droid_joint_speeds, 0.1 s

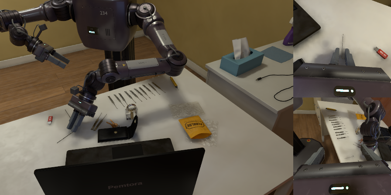R joints 71 62 -57 120 -62 36 -144, 393 -59 184, -15 81 -57, 85 40 34, 110. L joints 60 40 -68 103 -48 -41 -80, 607 63 24, 65 -27 -71, -39 -92 0, 16. Torso joints 549. Camera 1241 543 725, -77 -21 -60, -26 96 0

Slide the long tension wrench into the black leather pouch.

[0.00, 0.00, 0.00, 0.00, 0.00, 0.00, 0.00, 0.00, -0.04, 0.02, -0.04, -0.01, 0.10, 0.01, -0.07, 0.85, 0.000]
